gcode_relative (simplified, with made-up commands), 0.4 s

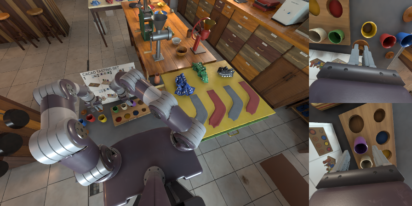R 486 49 103, 1 -21 -98, -100 2 -1, 68. L 471 280 128, 0 1 -100, 2 100 1, 15. Base. Camera 7 -17 844, 47 -15 -87, -30 -96 0

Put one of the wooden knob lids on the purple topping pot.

T1 G91 G1 X-0.2 Y2.5 Z-1.1 A-0.4 B0.6 C0.7 S68.0
T2 G91 G1 X-0.5 Y1.2 Z0.4 A-0.3 B0.1 C0.0 S12.7
